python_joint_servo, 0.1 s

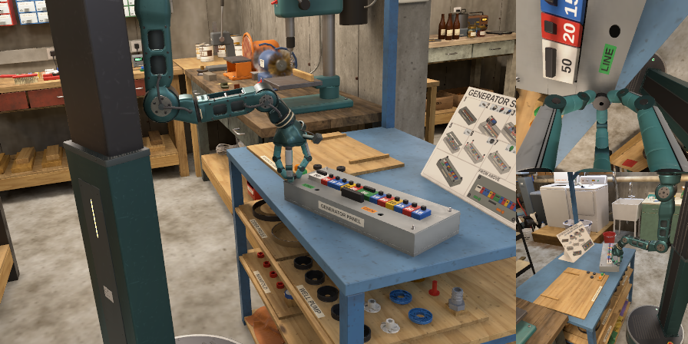R joints 33 -11 106 9 -56 166, 344 -155 80, 0 0 -100, -93 37 0, 20, tips 0 -19 152, 15 9 152, -16 9 151. Torso joints 829. Base. Camera -603 -1105 576, 62 71 -34, 74 -67 -6
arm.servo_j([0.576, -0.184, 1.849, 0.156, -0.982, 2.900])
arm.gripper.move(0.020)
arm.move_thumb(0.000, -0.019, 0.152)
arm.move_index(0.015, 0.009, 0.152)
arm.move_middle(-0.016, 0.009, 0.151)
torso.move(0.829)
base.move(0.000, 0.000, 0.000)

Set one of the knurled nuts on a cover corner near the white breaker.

arm.servo_j([0.574, -0.183, 1.846, 0.156, -0.979, 2.902])
arm.gripper.move(0.009)
arm.move_thumb(0.000, -0.022, 0.151)
arm.move_index(0.014, 0.009, 0.150)
arm.move_middle(-0.016, 0.009, 0.149)
